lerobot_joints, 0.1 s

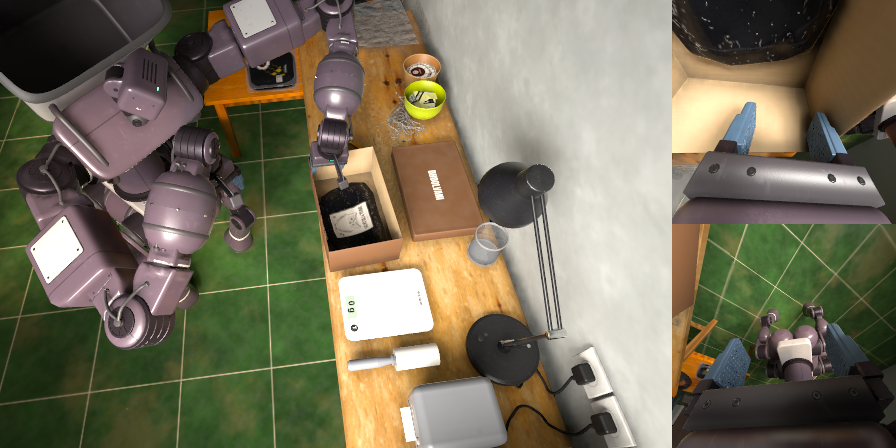R joints 124 43 -48 130 -80 115 -65, 537 -10 257, 0 0 -100, 0 -100 0, 94. L joints -44 124 78 121 100 -82 14, 588 303 97, -26 9 -96, -66 -74 11, 64. Torso joints 22. Camera 1105 -272 1047, -34 39 -86, 79 61 -3
{"right_j1.pos": 123.7, "right_j2.pos": 42.7, "right_j3.pos": -47.7, "right_j4.pos": 129.8, "right_j5.pos": -79.9, "right_j6.pos": 114.7, "right_j7.pos": -65.3, "right_grip.pos": 100, "left_j1.pos": -44.2, "left_j2.pos": 123.8, "left_j3.pos": 78.3, "left_j4.pos": 121.1, "left_j5.pos": 99.7, "left_j6.pos": -81.7, "left_j7.pos": 14.5, "left_grip.pos": 68, "t1.pos": 22.0}

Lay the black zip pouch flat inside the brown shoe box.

{"right_j1.pos": 123.7, "right_j2.pos": 42.7, "right_j3.pos": -47.7, "right_j4.pos": 129.8, "right_j5.pos": -79.9, "right_j6.pos": 114.7, "right_j7.pos": -65.3, "right_grip.pos": 100, "left_j1.pos": -43.8, "left_j2.pos": 120.1, "left_j3.pos": 77.0, "left_j4.pos": 126.5, "left_j5.pos": 98.3, "left_j6.pos": -81.1, "left_j7.pos": 15.7, "left_grip.pos": 68, "t1.pos": 22.0}
